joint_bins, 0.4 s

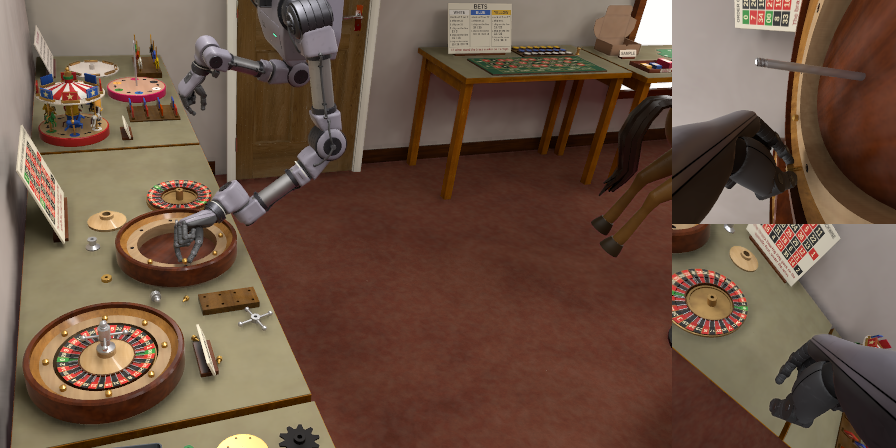R joints -30 11 138 0 -90 0, 242 -332 230, -32 -20 -93, 94 4 -33, 10, tips 15 29 124, 22 64 126, 5 44 74, -11 40 66, -27 38 59. L joints -16 6 71 -101 -27 71, 402 360 77, 27 70 -66, -96 16 -23, 2, tips 15 -33 125, 21 -56 126, 5 -44 65, -12 -42 58, -28 -40 53. Torso joints 658. Base. Camera 611 1857 1078, -34 -79 -50, -93 35 9

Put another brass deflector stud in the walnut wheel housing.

128 128 128 128 128 128 27 128 128 128 128 128 128 128 128 128 128 128 128 128 128 128 129 129 124 122 128 136 1 128 128 128 128 128 128 128 128 128 128 128 128 128 128 128 128 128 128 128
